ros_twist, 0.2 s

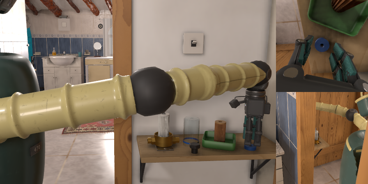R 874 278 861, 0 0 -100, 8 100 0, 54. Camera 665 -703 1194, -20 96 -18, 98 20 0

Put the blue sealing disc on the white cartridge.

twist: {linear: {x: -0.001, y: -0.002, z: -0.061}, angular: {x: 0.00, y: 0.00, z: 0.00}}
gripper: {position: 0.054}
